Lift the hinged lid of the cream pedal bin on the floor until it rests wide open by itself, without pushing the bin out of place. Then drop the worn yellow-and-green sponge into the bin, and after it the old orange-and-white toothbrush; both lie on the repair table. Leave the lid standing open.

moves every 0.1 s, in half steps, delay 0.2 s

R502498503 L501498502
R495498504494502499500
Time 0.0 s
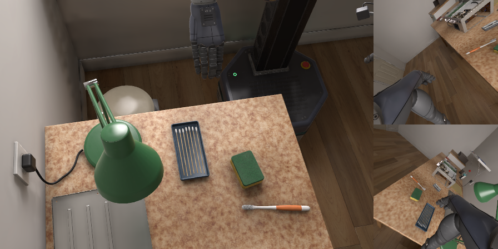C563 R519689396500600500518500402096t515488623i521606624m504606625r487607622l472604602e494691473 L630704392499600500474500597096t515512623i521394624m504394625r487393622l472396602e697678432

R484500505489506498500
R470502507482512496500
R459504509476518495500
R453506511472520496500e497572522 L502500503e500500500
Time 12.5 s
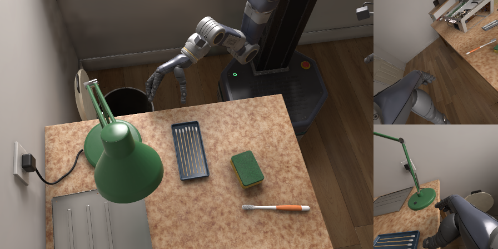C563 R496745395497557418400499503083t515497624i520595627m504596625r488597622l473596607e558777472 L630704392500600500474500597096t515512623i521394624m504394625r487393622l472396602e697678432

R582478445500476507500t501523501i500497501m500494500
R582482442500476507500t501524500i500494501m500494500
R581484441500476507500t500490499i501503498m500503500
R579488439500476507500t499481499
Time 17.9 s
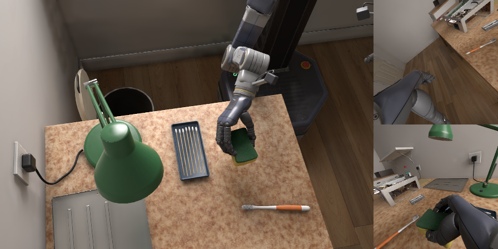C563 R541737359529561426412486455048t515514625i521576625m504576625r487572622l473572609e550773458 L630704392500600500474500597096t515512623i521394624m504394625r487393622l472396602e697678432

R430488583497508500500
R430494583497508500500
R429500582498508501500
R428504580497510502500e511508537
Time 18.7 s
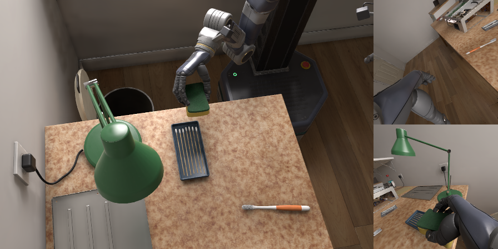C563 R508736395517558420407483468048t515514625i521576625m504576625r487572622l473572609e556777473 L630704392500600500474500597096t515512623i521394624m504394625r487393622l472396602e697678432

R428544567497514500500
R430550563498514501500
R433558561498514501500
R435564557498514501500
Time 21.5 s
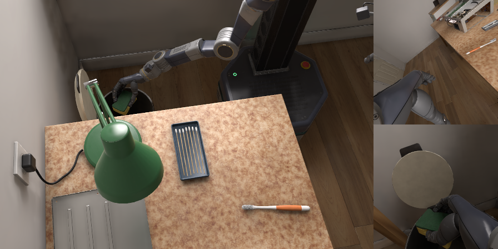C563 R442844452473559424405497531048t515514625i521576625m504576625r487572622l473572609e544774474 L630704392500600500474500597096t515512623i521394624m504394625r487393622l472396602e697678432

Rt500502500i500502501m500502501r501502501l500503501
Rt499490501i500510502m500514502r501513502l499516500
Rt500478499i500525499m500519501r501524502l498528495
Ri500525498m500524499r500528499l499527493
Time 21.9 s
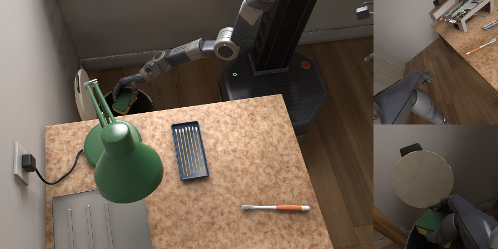C563 R442844452473559424405497531056t515511625i521581627m504581627r487577623l472577610e544774474 L630704392500600500474500597096t515512623i521394624m504394625r487393622l472396602e697678432

Rt501485498i500518497m500518498l501516493
Rt500492498r500512497
hold
hold
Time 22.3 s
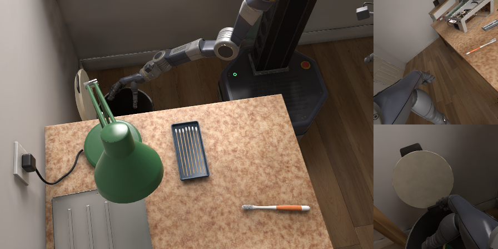C563 R442844452473559424405497531096t516489624i521606624m504605626r487605622l473601604e544774474 L630704392500600500474500597096t515512623i521394624m504394625r487393622l472396602e697678432

hold
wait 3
Ri499499500m500497500r500499500
Ri498499500m500476497r500484502l499499501
Ri496500500m501448479r500453492l502472505
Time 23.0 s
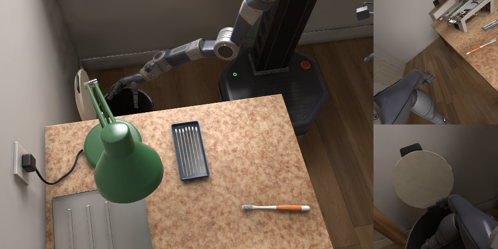C563 R442844452473559424405497531096t515488623i521606624m504605625r488607621l473601604e544774474 L630704392500600500474500597096t515512623i521394624m504394625r487393622l472396602e697678432

Ri495500500m502447460r502437463l506444489
Ri496500500m502466457r503452447l506443462
Rm502487473r502480459l503468453
Rl501494467
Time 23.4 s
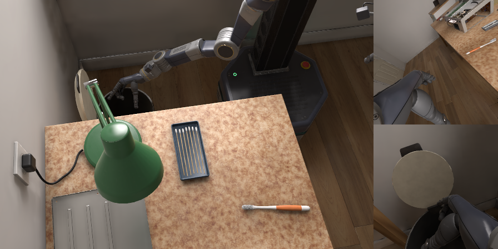C563 R442844452473559424405497531074t515488623i516606624m505547588r489542588l478545593e544774474 L630704392500600500474500597096t515512623i521394624m504394625r487393622l472396602e697678432

Rm500499494r500500496l500502489
Rt500507502i500498501r500501495l500501496
R504480499500494500500t500516502i500490502m500500497
R510456497501488502500t500515500i500489501
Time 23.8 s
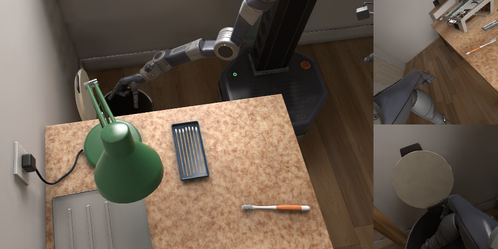C563 R442844452473559424405497531071t515489623i515605624m506544575r490539569l478539561e544774474 L630704392500600500474500597096t515512623i521394624m504394625r487393622l472396602e697678432

R518432491502480503500t500511497i500489500
R526412485502474503500t500507492e539510495
R532404483501472504500t501510486i500491489e535506493
R535404480499472506500t500510485i500488482
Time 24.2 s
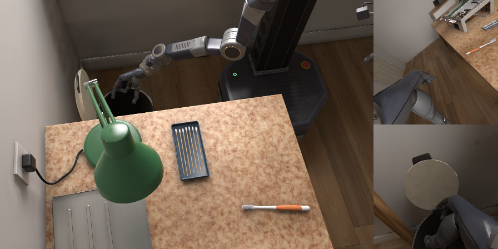C563 R446830449483560422402495517046t515506622i515591625m506544575r490540566l478539560e552777475 L630704392500600500474500597096t515512623i521394624m504394625r487393622l472396602e697678432

R538406474499472506500t501512489i501489484
R540406470498472507500t500511495i501491492
R543408467496472508500t500503499i500500499
R546412465495472506500t500502499i501496499m500500498r500500499l501500499
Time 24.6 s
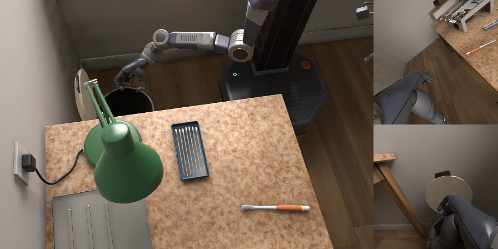C563 R455810444497560420401491496025t516520607i516576608m506544575r490540566l478539560e558778475 L630704392500600500474500597096t515512623i521394624m504394625r487393622l472396602e697678432

R548414461495474506500t501501500i501495500m500500499r500500499l501500500
R550418460493474508500r500501500
R550420457492474506500i500496500m500500501r500500501
R553422454492474506500t500499499i500499499
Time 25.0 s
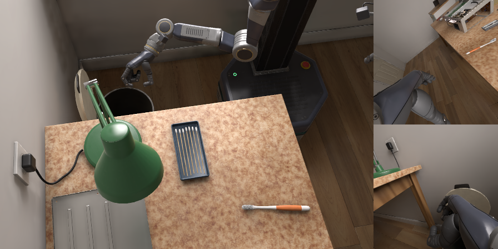C563 R466791435510558419404485477020t517522607i517571608m506544573r490540566l479539559e561778476 L630704392500600500474500597096t515512623i521394624m504394625r487393622l472396602e697678432

R555426450492474506500t500503499i501496499m500500499r500500499l500500499
R557428449491476504500t499499500i500499500m500500501r500500499l500499500
R557432446491476504500t500502499i500497499m500500499r500500499l500500499
R559436445492476506500t500501500i499502500m500500501l500500501
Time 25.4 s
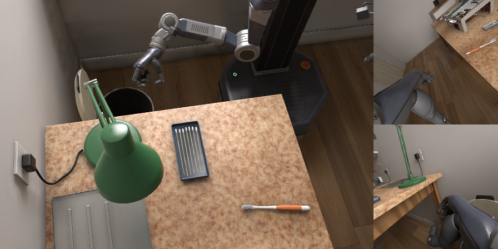C563 R479774424523554419411479460017t517524606i518568607m506544574r490540566l479539559e562778476 L630704392500600500474500597096t515512623i521394624m504394625r487393622l472396602e697678432

R559438442492476506500t500501500
R561440441492476503500r500500501
R563442437491478502500
R561446435492478503500
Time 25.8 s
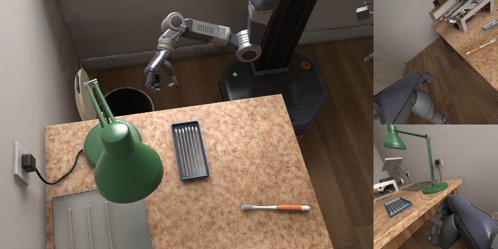C563 R493760410536551422420473446017t517525606i517569607m506544574r490540566l479539560e562778475 L630704392500600500474500597096t515512623i521394624m504394625r487393622l472396602e697678432

R563450434494478502500
R565452433494478502500
R565456430494478502500
R564460429497478502500
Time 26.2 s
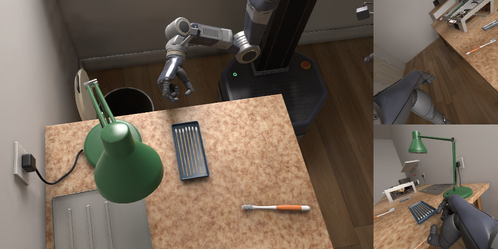C563 R507749395548548427431469434017t517525606i517570607m506544574r490540566l479539560e559778473 L630704392500600500474500597096t515512623i521394624m504394625r487393622l472396602e697678432

R564464426498478501500
R566468425500478500500e468490474
R567472423501478502500e465488471
R565476423504478502500
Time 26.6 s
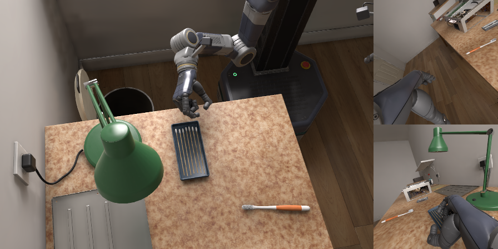C563 R522741378560548436444468424017t517525606i517570607m506544574r490540566l479539560e553776467 L630704392500600500474500597096t515512623i521394624m504394625r487393622l472396602e697678432

R565482420506478501500
R565486417507478502500
R564492416511478504500
R563496414512478506500
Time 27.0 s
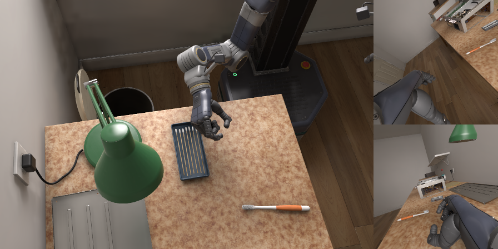C563 R537738361569552450459471413017t517525606i517570607m506544574r490540566l479539560e545771457 L630704392500600500474500597096t515512623i521394624m504394625r487393622l472396602e697678432

R562502413514478509500
R560508414518480511500
R557516413520480513500
R554522413521480517500
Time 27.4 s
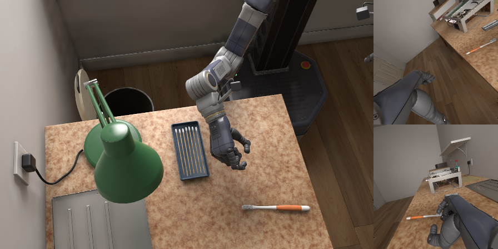C563 R551739341573561469477480405017t517525606i517570607m506544574r490540566l479539560e539761441 L630704392500600500474500597096t515512623i521394624m504394625r487393622l472396602e697678432

R549528420521482521500
R544530429520486523500
R532526446515490519500
R520518464511494514500
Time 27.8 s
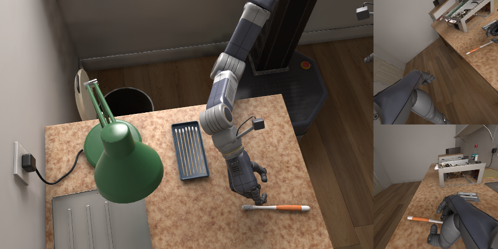C563 R562745324566574491493494400017t517525606i517570607m506544574r490540566l479539560e539745423 L630704392500600500474500597096t515512623i521394624m504394625r487393622l472396602e697678432

R509510483504498509500
hold
R500498503500500500500
R500498503
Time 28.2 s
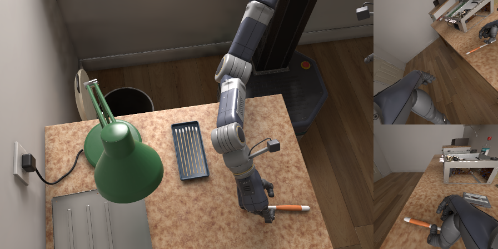C563 R565749319561579497496499400017t517525606i517570607m506544574r490540566l479539560e541738418 L630704392500600500474500597096t515512623i521394624m504394625r487393622l472396602e697678432

hold
hold
R510504503499498506500e497498500
R521510501498496511500
R534516502498494517500
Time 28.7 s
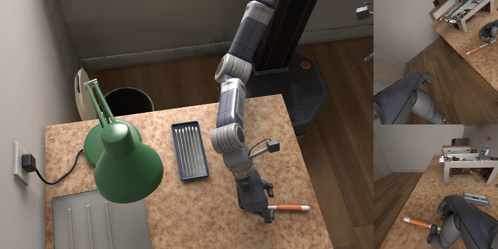C563 R565749319561579497496499400017t517525606i517570607m506544574r490540566l479539560e541738418 L630704392500600500474500597096t515512623i521394624m504394625r487393622l472396602e697678432

R545524503497494522500
R547534502498494524500
R542542503500494520500
R528540504500496513500
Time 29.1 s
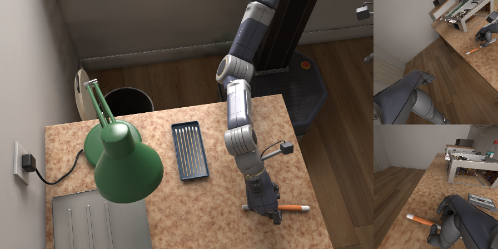C563 R572754319549587498501497400017t517525606i517570607m506544574r490540566l479539560e544740418 L630704392500600500474500597096t515512623i521394624m504394625r487393622l472396602e697678432

R514530502
R507516502
hold
hold
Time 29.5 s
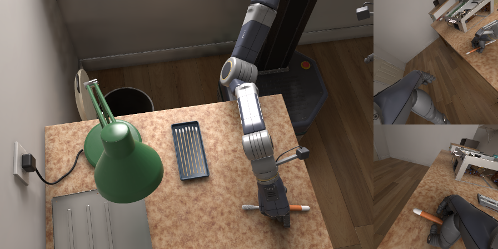C563 R577761319542591499504497400017t517525605i517570607m506544574r490540566l479539560e546742419 L630703392500600500474500597096t515512623i521394624m504394625r487393622l472396602e696678432

Rt500501502i500498500
Rt500503502i500496501
hold
Rt500503501i501495500
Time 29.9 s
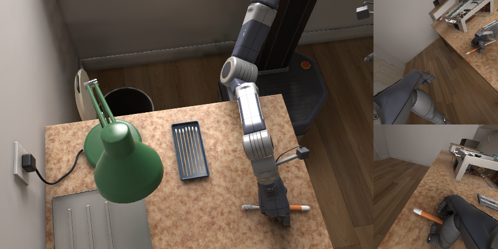C563 R577761319542591499504497400016t517526605i517569607m506544574r490540566l479539560e546742418 L630704392500600500474500597096t515512623i521394624m504394625r487393622l472396602e697678432

Ri501495500
Rt500502501i501495500
Rt499502501i500495500
Rt499503501i500495500
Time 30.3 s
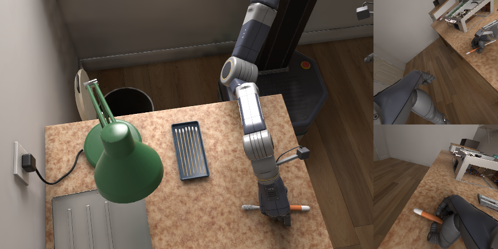C563 R577761319542591499504497400010t518529605i518563607m506544574r490540566l479539560e546742418 L630704392500600500474500597096t515512623i521394624m504394625r487393622l472396602e697678432

Rt499503501i500495500
Rt499504501i500496500
Rt499500501i500499500
Rt499502500i500498499m500500498r500500498l500500498
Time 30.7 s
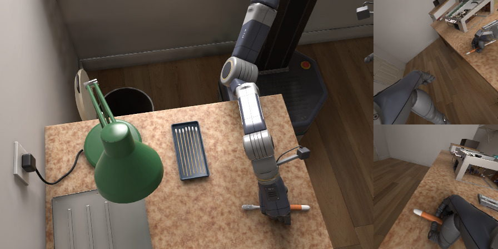C563 R577761319542591499504497400005t519531605i518558608m506544574r490540566l479539560e546742418 L630704392500600500474500597096t515512623i521394624m504394625r487393622l472396602e697678432

Rt500503499i501497498m500500497r500500497l501500497
R500500503t499503499m500500497
R500488503t499503499i501495498m500500497r500500497l501501497
R492468503500500497500t499502499m500500497r500500497
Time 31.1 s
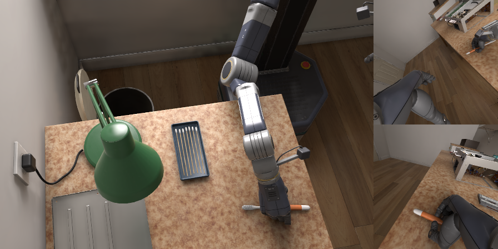C563 R577761319542591499504497400003t519533605i519558607m506544572r490540564l479539558e546742418 L630704392500600500474500597096t515512623i521394624m504394625r487393622l472396602e697678432

R485448504500500493500t499500500i500496499m500500497r500500497l500500498
R482450503500500493500i500497499m500500497r500501497l500500498
R485462504499498496500
R491478502499500496500t500501499r500501499
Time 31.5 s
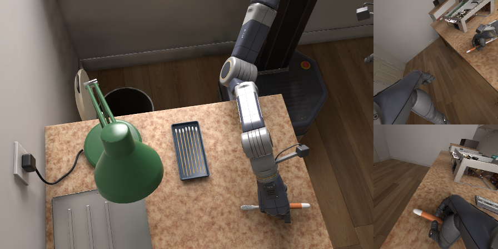C563 R575754319545589499504498400003t518533606i518558608m506544569r490540561l479540555e545739417 L630704392500600500474500597096t515512623i521394624m504394625r487393622l472396602e697678432

hold
R501498502500500500500
hold
R501496504
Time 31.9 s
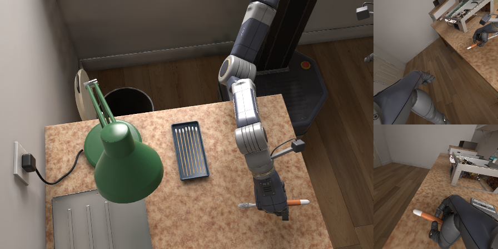C563 R573750319547588499504497400004t518533606i518558608m506544567r490541559l479540554e544737417 L630704392500600500474500597096t515512623i521394624m504394625r487393622l472396602e697678432

R489486516499502496500
R473472528498506491500
R454458542496510485500e467522530
R440448556493512480500
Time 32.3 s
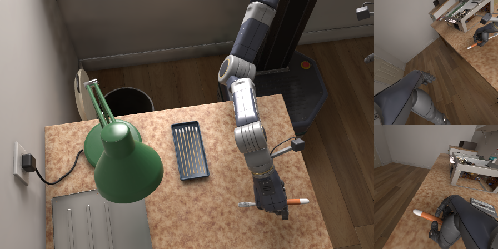C563 R571748321549587499502497400004t518533606i518558608m506544567r490541559l479540554e542739419 L630704392500600500474500597096t515512623i521394624m504394625r487393622l472396602e697678432

R434446565491514479500
R431448568493514480500i501496498
R428454570491516482500t501502499
R425460573489518483500m500500499r499501499l500501499
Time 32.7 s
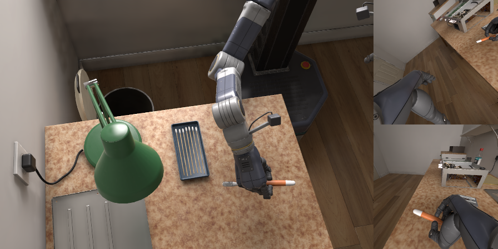C563 R558737333560579488491492401004t518533606i518558608m506544567r490541559l479540554e534747428 L630704392500600500474500597096t515512623i521394624m504394625r487393622l472396602e697678432

R423468574491518484500t501503498i501495498m500501498
R421476575492520486500t500503498r500501498l500501498
R420484576490520487500m500501498r500501498e487532553
R420492576490520490500m500500498r500501498e491530554
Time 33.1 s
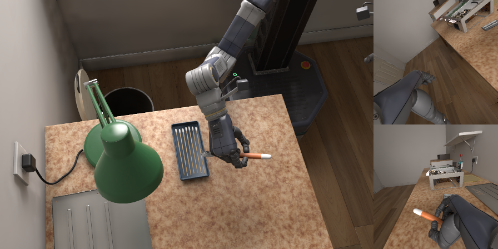C563 R541729348567570473476486404003t519533606i519558608m506544566r490542559l478541553e531755439 L630704392500600500474500597096t515512623i521394624m504394625r487393622l472396602e697678432

R421500578491522492500
R423508577492524493500
R424518575494524495500
R425526573496522495500r500501499l500501499
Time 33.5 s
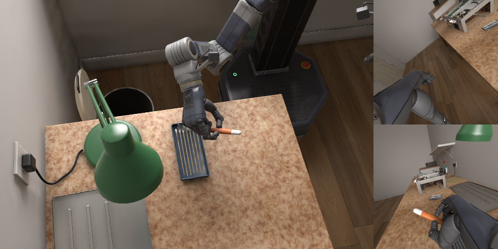C563 R523728364565562456458482411003t519533606i519558608m506545564r490543557l478541552e531762451 L630704392500600500474500597096t515512623i521394624m504394625r487393622l472396602e697678432

R426534571498522497500t499502499i500496498l500500499
R431540571496524498500t499500499i500497498m500500501r500500501l500500501
R432546569499524498500m500500502r500499503l501499502
R434552565500524500500m500500503l501499503
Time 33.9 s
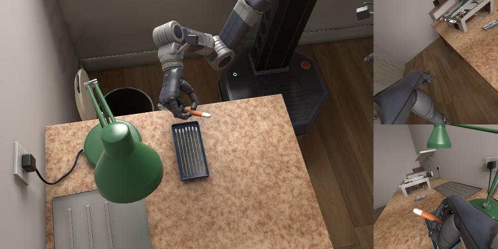C563 R506735380558558443442480421003t518533606i518558608m507545563r490543556l478542551e536768461 L630704392500600500474500597096t515512623i521394624m504394625r487393622l472396602e697678432

R436558564500524500500t500501499m500499503r500499502
R439562562500524497500
R442566559503522498500
R444568558503522498500
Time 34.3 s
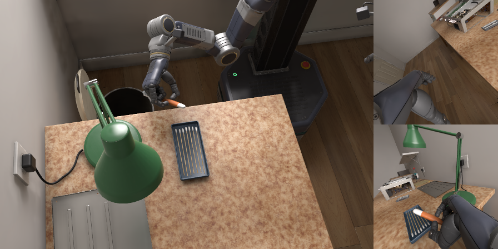C563 R490747394547557433428481434004t518533606i518558608m507544567r490542559l479541554e542773467 L630704392500600500474500597096t515512623i521394624m504394625r487393622l472396602e697678432

R447572558503524498500
R450576556503524498500
R452578552503522498500
R452578552503522498500
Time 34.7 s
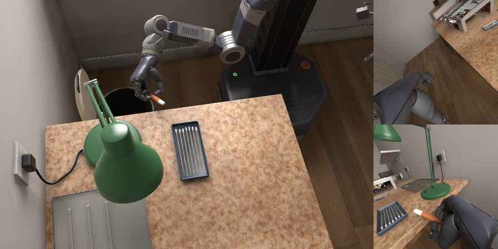C563 R477763407536558426417484447003t518533606i518558608m507543567r490542559l479541554e548775471 L630704392500600500474500597096t515512623i521394624m504394625r487393622l472396602e697678432

R455580550503524498500
R456582548503524498500
R459584549505522496500m500500501r500500501e510504513
R461586548504522495500
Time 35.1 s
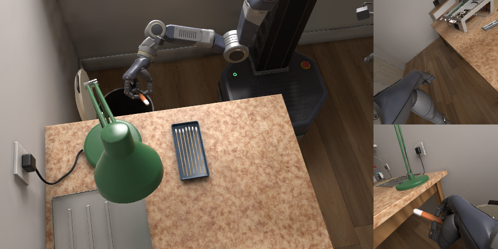C563 R466782417524558422408487462003t518533606i518558608m507543567r490542559l479541554e552776473 L630704392500600500474500597096t515512623i521394624m504394625r487393622l472396602e697678432

R462588546504522495500t500502499
R463590544502522496500m500501500
R466590544502524496500i501496498m500501499r500500499l500500499
R467590543502524493500t500503499m500501498r500500498
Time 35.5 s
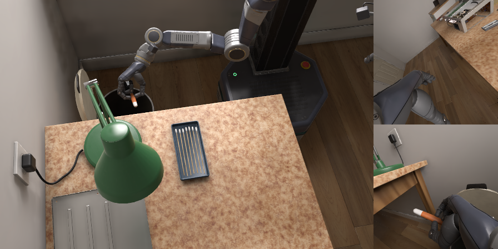C563 R456802428513560421403492477003t518533606i518558608m507543568r490542560l479541554e551776474 L630704392500600500474500597096t515512623i521394624m504394625r487393622l472396602e697678432

R467590543502522493500t500503498i501495497m500500497r499501497l500501498
R470592540501522494500i501495498m500500497
R472592539501522494500t501504498i501494498r500501498l500501498
R475588537501522494500m500501498
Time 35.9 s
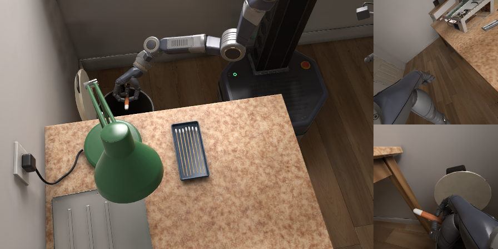C563 R448823437502560420400497495003t518533606i518558608m507544565r490542558l478541553e546775474 L630704392500600500474500597096t515512623i521394624m504394625r487393622l472396602e697678432

R480570530501518494500
R489550521501512494500
R494526512500506497500
Rt499503499i500495498
